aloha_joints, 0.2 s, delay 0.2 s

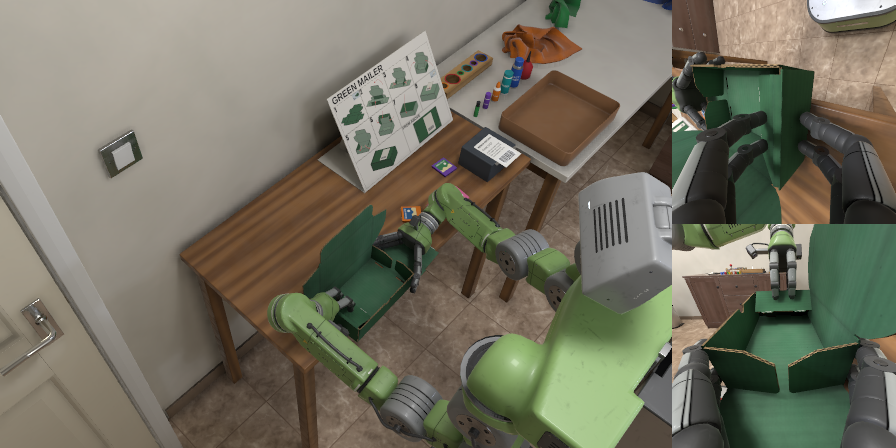R joints 18 12 42 23 122 -135 31, 526 -103 811, -4 97 -22, 100 4 0, 126, tips 19 -85 142, 18 81 143, -18 82 143, -18 -82 143. L joints 6 -12 71 45 85 -130 -37, 520 91 831, 3 -60 -80, -4 80 -60, 35, tips 18 25 147, 18 -26 147, -18 -26 147, -18 25 147. Torso joints 626. Base. Camera -10 659 2182, 42 -45 -79, -72 -69 0
[0.103, -0.202, 1.235, 0.788, 1.481, -2.264, -0.645, 0.28, 0.018, 0.025, 0.147, 0.018, -0.026, 0.147, -0.018, -0.026, 0.147, -0.018, 0.025, 0.147, 0.317, 0.203, 0.733, 0.393, 2.130, -2.348, 0.549, 1.00, 0.019, -0.085, 0.142, 0.018, 0.081, 0.143, -0.018, 0.082, 0.143, -0.018, -0.082, 0.143, 0.626, 0.000, 0.000, 0.000]

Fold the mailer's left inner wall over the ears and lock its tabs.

[0.071, -0.208, 1.227, 0.810, 1.407, -2.253, -0.639, 0.26, 0.018, 0.025, 0.147, 0.018, -0.023, 0.146, -0.018, -0.024, 0.147, -0.018, 0.026, 0.147, 0.315, 0.200, 0.736, 0.397, 2.128, -2.346, 0.550, 1.00, 0.019, -0.083, 0.143, 0.018, 0.078, 0.145, -0.018, 0.081, 0.144, -0.018, -0.081, 0.144, 0.626, 0.000, 0.000, 0.000]
